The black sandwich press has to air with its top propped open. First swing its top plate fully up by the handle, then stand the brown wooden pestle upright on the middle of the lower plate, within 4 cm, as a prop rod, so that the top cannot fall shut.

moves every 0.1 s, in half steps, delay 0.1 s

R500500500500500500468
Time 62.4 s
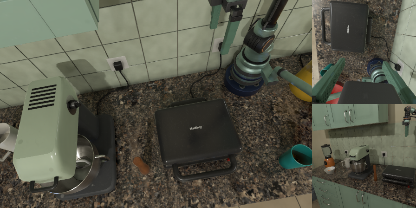C561 R533592346501600500485500599080

R499516482
R498540454
R498560434
R496568423
R496572419
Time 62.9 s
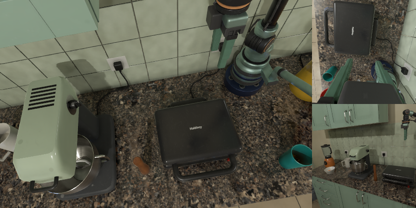C561 R532601335501600501485499599048

R496572419
R496574419
R497574418
R497574418
R496574419
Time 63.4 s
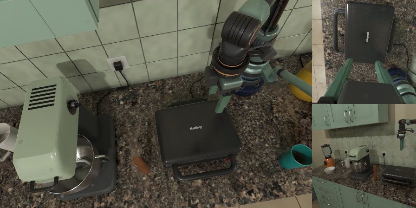C561 R531621314501600501485499599048

R495576421497502502500
R494578424
R495580426
R496582428
R497586432
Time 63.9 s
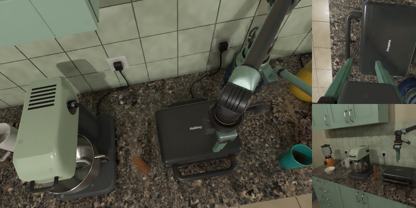C561 R530642294500600501486500599048

R497590437
R495590445
R496590454
R498582469
R499568482
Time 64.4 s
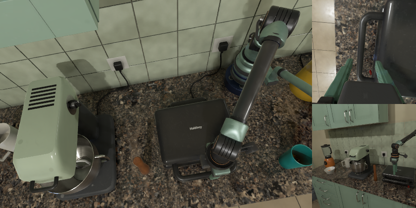C561 R529666279500600501486499599048

R499542491
R498518497
hold
hold
R500504500
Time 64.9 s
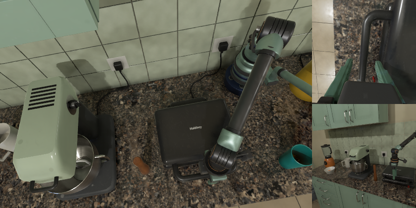C561 R529674278500600500486500599048

R505524501
R510546501
R509554499
R504552500
R503546501
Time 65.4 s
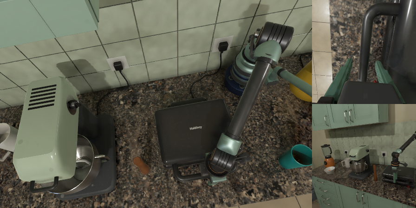C561 R530683278500600500486500599048

R500536500
R499520498
hold
hold
hold
R500500500500500500460
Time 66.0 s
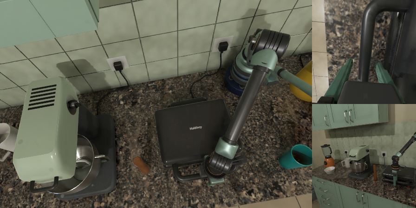C561 R531689278500600500486500599048

R500500500500500500460
R500500500500500500460
R500500500500500500460
R502500499500500500479
hold
R500486500500500500500
R501462502
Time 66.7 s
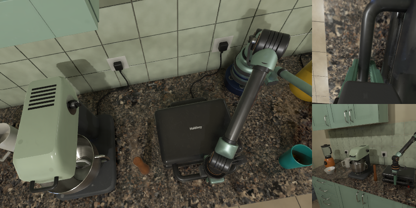C561 R531689278500600500486500599022

R500432507
R499410514
R498398524
R496396533
R495398543
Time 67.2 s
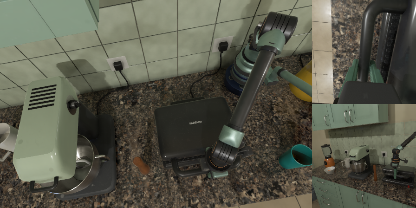C561 R530672281499600499485501599022

R495402550
R493406558
R492412565
R490418573
R490426581
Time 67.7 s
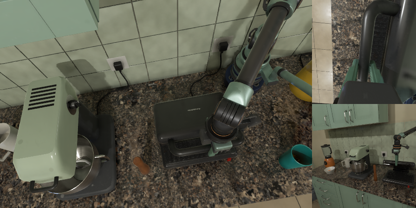C561 R528646293499600498485501599022

R488432586
R490440592
R487448596
R488454600
R487462603
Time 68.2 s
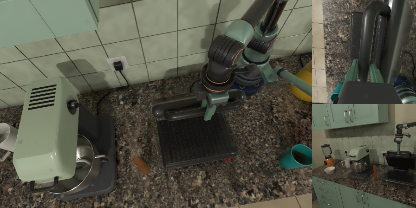C561 R525627314499600498485502599022

R486468606
R486476606
R486482606
R486488606
R486496606
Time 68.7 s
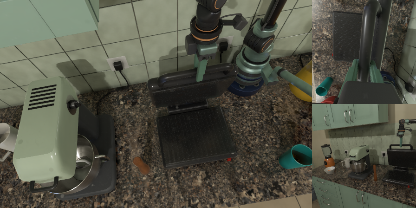C561 R521618341499600499485501599021

R487502596
R489506583
R491508566
R495508550
R496506533
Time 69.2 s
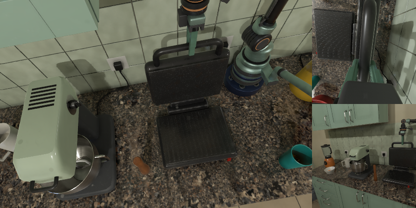C561 R518618364499600500485500599022

R499504514500500500500
hold
hold
R503500501501500497540
R503500501501500497540
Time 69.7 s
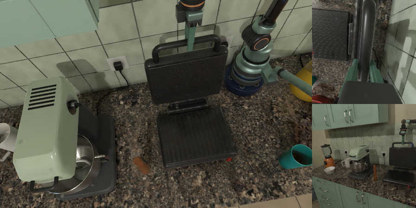C561 R517619368499600500485500599022

R501500502500500500540
R498502501500500500522
R500502500
hold
R500494500
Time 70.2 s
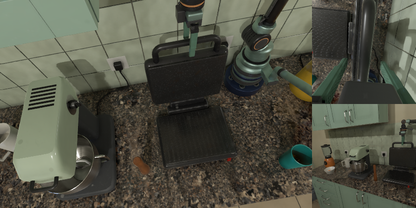C561 R517619368500600500485500599070

R500464500
R498432497
R491416477498496504500
R481422456498490508500
R469458428496482512500
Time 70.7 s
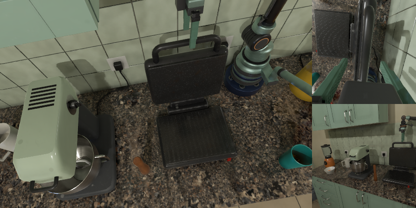C561 R516607366499600500484500599070

R457496405494476513500
R453520393492474514500
R454530392492474514500
R456532391490476515500
R456532391491476517500
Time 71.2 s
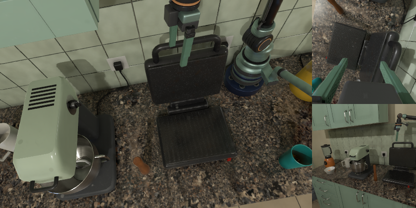C561 R506605343488599494464502593070

R456534391491474517500
R456538391490476515500
R456544396492478514500
R455552401492480514500
R457564409494482513500
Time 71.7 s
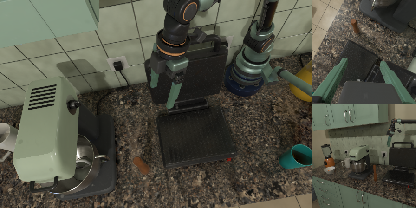C561 R493614316478596483445502583070

R458574418494484510500
R460584429496488509500
R461590439497492507500
R467594452498494504500
R470594462
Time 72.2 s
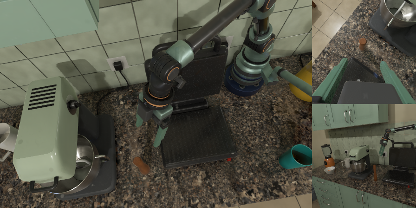C561 R482634297473594477435500576070

R475582473
R483562482
R490534492
R496512498498500501500
hold
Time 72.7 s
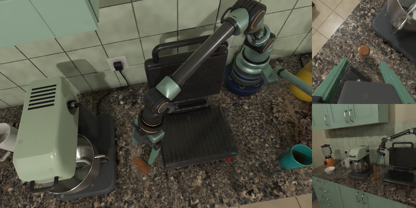C561 R476652290473593476434500575070

R500498500
hold
hold
R490532492
R480562482
R476576479
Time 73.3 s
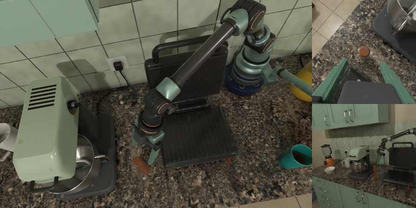C561 R475655290473593476434500575070

R477572481
R481562483
R486546488
R491526493
hold
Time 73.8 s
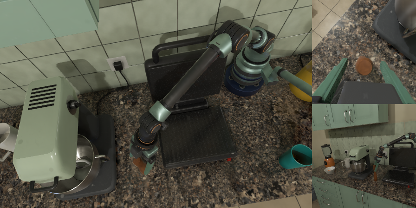C561 R470672285473593476434500575070

R500500500
hold
R500500500500500500460
R500500500500500500460
R500500500500500500460
R500500500500500500460
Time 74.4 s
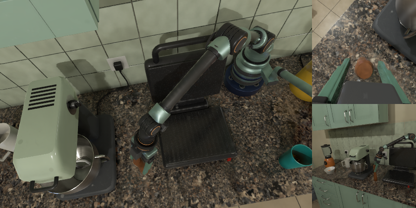C561 R470673285473593476434500575044

R500500500500500500470
hold
R500494500
R500470500
R501440502
R507412503
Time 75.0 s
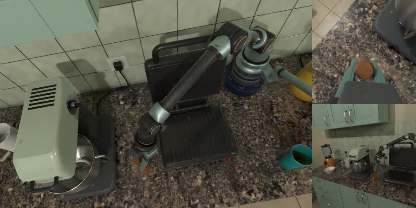C561 R470671285473593476434500575028

R515400510
R540410525500498500500
R566432540500496500500
R585462552500496500500
R593484559502494499500
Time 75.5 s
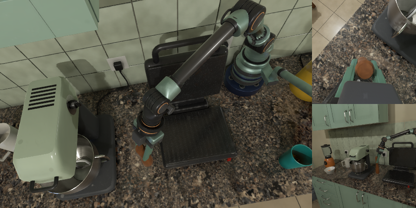C561 R478649290472593475433500574028

R598498558502494499500
R598502558502494499500
R599502560502494499500
R599504560501494497500
R596512555501494497500
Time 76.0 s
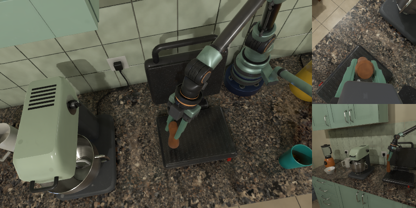C561 R503647305473593473429500570028

R585520549
R564532537501496497500
R538538521
R520526509
hold
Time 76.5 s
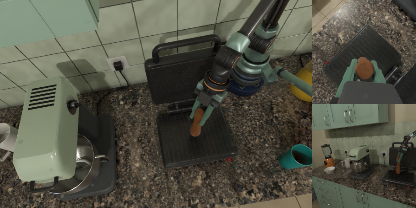C561 R522653317475593472426500568028

hold
hold
R497516499
R497530499500498500500
R498530501
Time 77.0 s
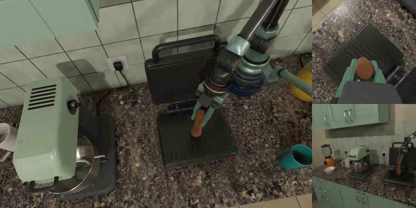C561 R523656317475593473426500568028

R498520501
R498510501500500500500
hold
hold
R499508503502500499536
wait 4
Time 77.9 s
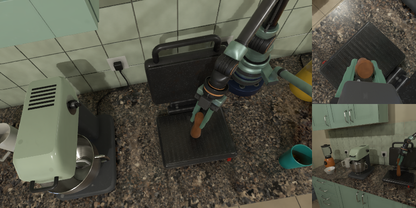C561 R522659316475593472426500567028

hold
hold
hold
R501484502
R501456502
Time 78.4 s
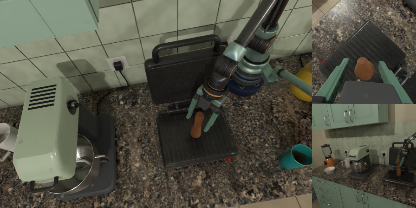C561 R523660317475593473426500567064

R502428499
R501412497
R502410492
R503412489
R503418486499500498500
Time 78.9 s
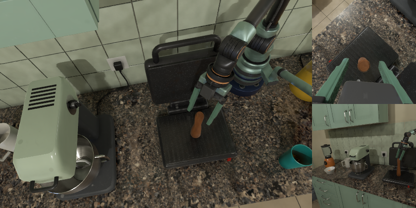C561 R523642316476593473426500567064

R503428486
R503450489
R500478493
hold
hold
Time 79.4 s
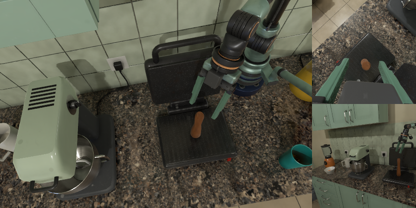C561 R523626313476593472426501567064

hold
hold
hold
hold
hold
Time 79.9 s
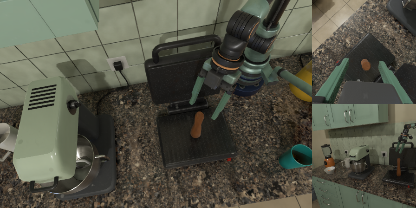C561 R523626313476593472426501567064

hold
hold
hold
hold
hold
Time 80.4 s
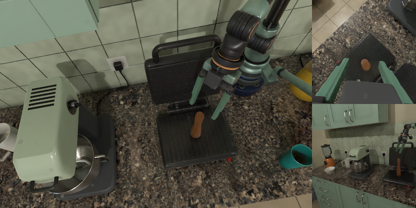C561 R523626313476593472426501567064

done
